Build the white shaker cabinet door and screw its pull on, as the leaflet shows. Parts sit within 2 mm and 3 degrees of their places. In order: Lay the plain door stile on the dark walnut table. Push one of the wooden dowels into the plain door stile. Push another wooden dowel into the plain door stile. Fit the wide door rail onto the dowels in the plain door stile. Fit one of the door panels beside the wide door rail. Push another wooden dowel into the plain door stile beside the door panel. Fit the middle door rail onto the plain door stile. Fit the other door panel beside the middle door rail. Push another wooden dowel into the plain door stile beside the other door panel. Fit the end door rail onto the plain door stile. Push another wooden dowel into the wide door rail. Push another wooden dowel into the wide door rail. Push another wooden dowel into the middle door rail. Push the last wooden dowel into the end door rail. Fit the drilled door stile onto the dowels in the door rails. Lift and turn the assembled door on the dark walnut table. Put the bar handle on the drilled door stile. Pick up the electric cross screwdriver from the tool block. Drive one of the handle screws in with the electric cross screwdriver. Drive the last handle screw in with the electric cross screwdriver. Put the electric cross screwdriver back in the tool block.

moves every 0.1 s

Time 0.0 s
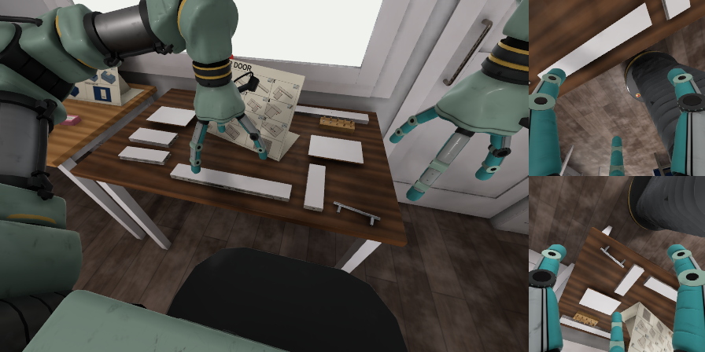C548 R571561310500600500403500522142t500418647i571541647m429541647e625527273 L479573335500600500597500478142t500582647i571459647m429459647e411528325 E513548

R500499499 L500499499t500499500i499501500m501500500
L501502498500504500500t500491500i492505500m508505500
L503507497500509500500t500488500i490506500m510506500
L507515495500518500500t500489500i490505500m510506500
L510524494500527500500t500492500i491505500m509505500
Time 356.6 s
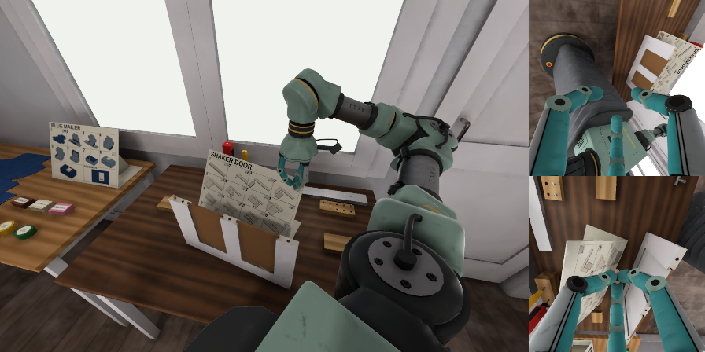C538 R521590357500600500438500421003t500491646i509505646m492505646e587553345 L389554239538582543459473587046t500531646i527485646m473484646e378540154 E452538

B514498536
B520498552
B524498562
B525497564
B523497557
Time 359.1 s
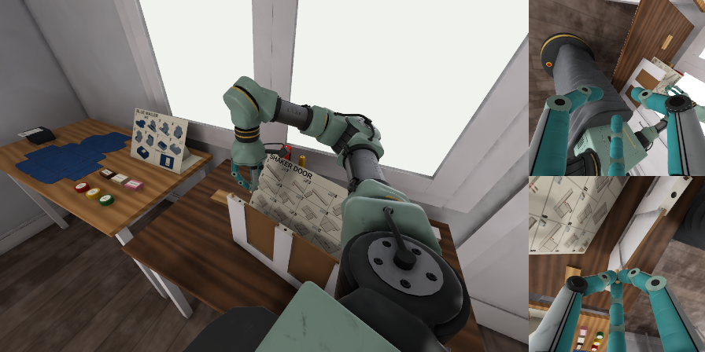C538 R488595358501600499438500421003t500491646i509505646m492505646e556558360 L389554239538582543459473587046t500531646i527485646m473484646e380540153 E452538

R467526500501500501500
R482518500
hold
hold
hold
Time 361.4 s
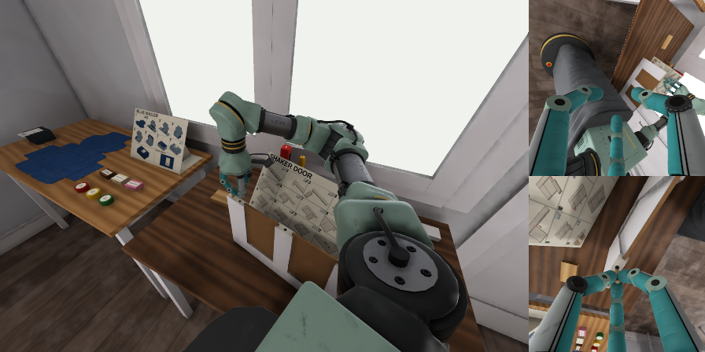C538 R481601359500600500438500422003t500491646i509505646m492505646e548562361 L389554239538582543459473587046t500531646i527485646m473484646e379540153 E452538

R502502498
R502504498
R503504498
R502504499
R502504499
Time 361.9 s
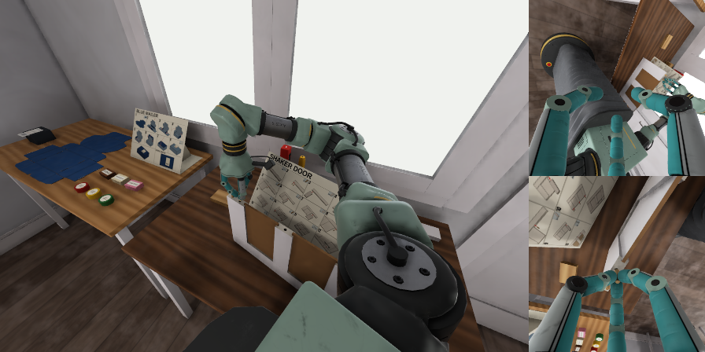C538 R481603358500600500438500422003t500491646i509505646m492505646e549563361 L389554239538582543459473587046t500531646i527485646m473484646e379540153 E452538

R501503499
R501503499
R501502499
R501502499
R501502499
R501503499
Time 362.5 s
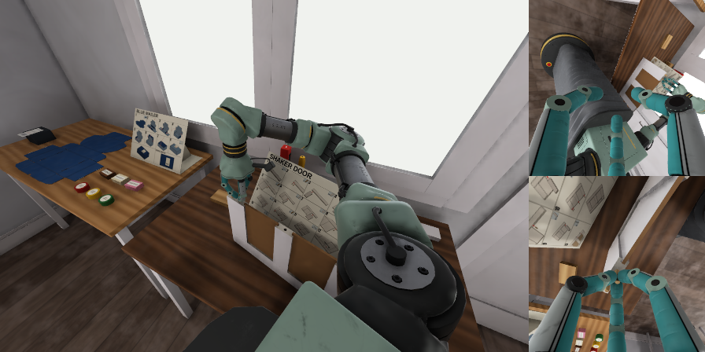C538 R481604358500600500438500422003t500491646i509505646m492505646e549564361 L389554239538582543459473587046t500531646i527485646m473484646e379540153 E452538

hold
hold
hold
R502500499
R503497499500500500500
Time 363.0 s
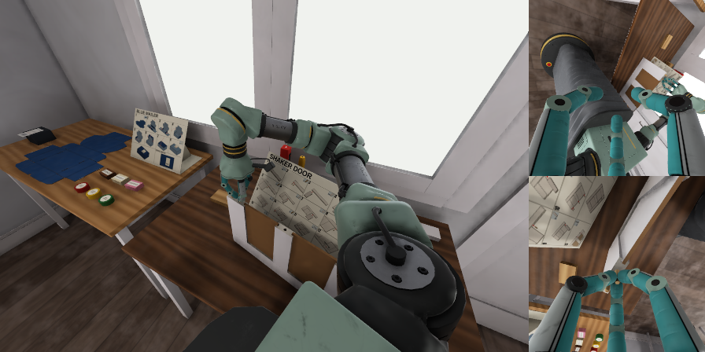C538 R481604358499600500438500422003t500491646i509505646m492505646e549564361 L389554239538582543459473587046t500531646i527485646m473484646e379540153 E452538

R503494499
R503492499
R502492498
hold
hold
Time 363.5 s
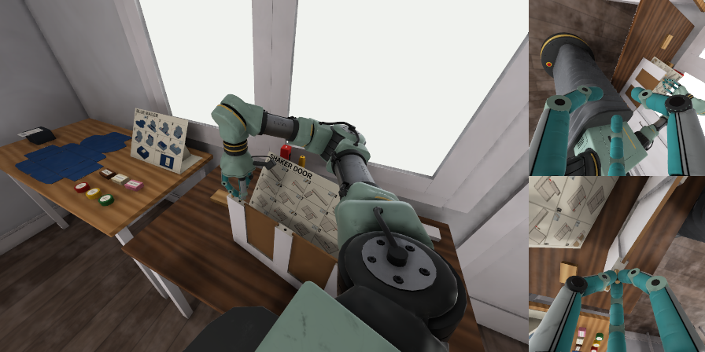C538 R482602358499600500438500422003t500491646i509505646m492505646e550563361 L389554239538582543459473587046t500531646i527485646m473484646e379540153 E452538

hold
hold
R500500500
hold
R500501500
R500501500
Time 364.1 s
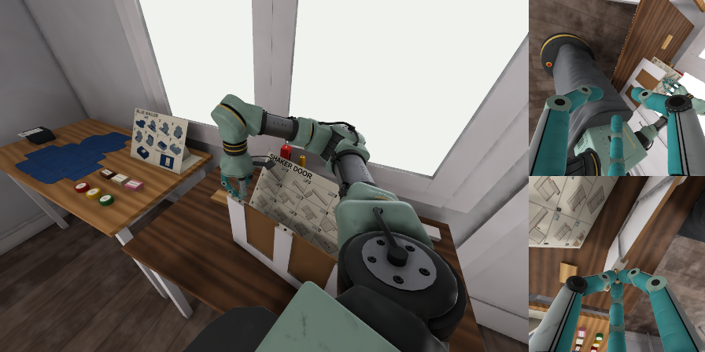C538 R482602358500600500438500422003t500491646i509505646m492505646e549563361 L389554239538582543459473587046t500531646i527485646m473484646e379540153 E452538

R500502500
R501503500
R501503500
R501502500
R501502499
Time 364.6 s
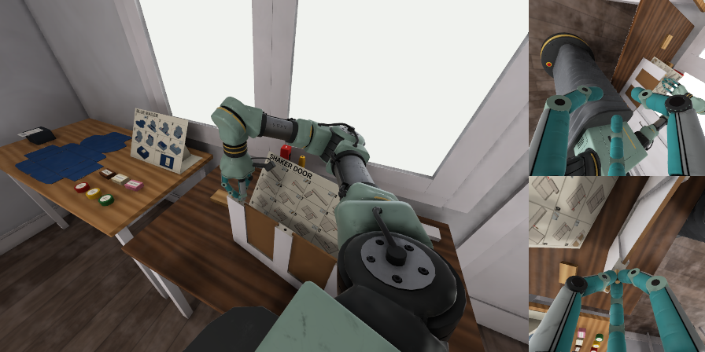C538 R481604358500600500438500422003t500491646i509505646m492505646e549564361 L389554239538582543459473587046t500531646i527485646m473484646e379540153 E452538

R501502499
R501502499
R501503499
hold
Rm508497496
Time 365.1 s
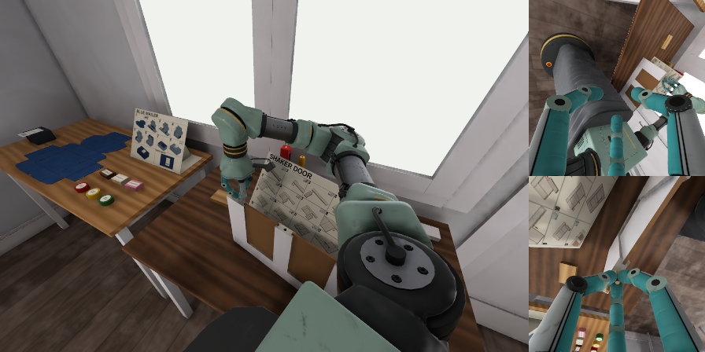C538 R481604358499600501438500422003t500491646i509505646m492505646e550564361 L389554239538582543459473587046t500531646i527485646m473484646e379540153 E452538

R501502499500500500500
hold
hold
R502500499
R503497499
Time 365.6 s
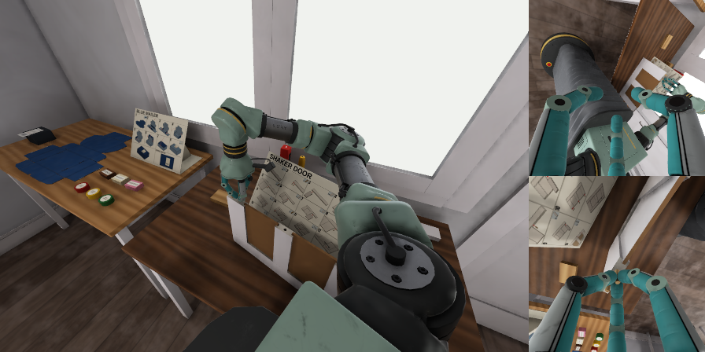C538 R481604358499600501438500422003t500491646i509505646m492505646e550564361 L389554239538582543459473587046t500531646i527485646m473484646e379540153 E452538

R503494499500500500500
R503492499
hold
hold
R501497499
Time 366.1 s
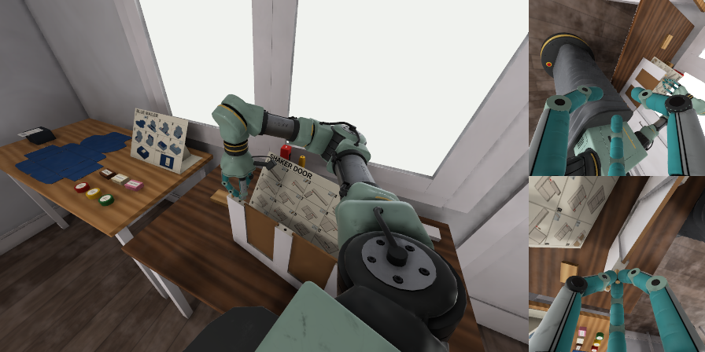C538 R482602358499600501438500422003t500491646i509505646m492505646e550563361 L389554239538582543459473587046t500531646i527485646m473484646e379540153 E452538

hold
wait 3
R500500499
R500501499
R500502500
R500502500
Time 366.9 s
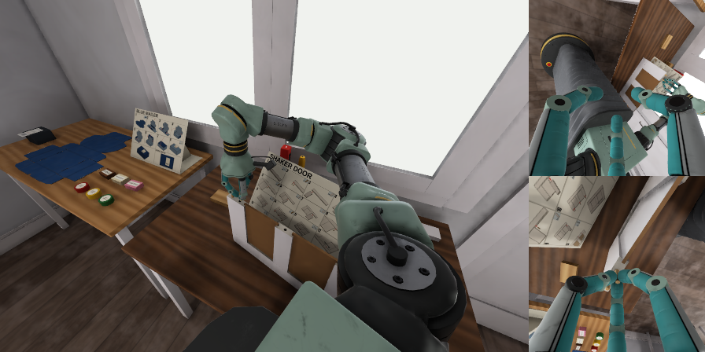C538 R482602358499600501438500422003t500491646i509505646m492505646e550563361 L389554239538582543459473587046t500531646i527485646m473484646e379540153 E452538

R500502500
R500502499
R501502499m507495495
R501502499
R501502499
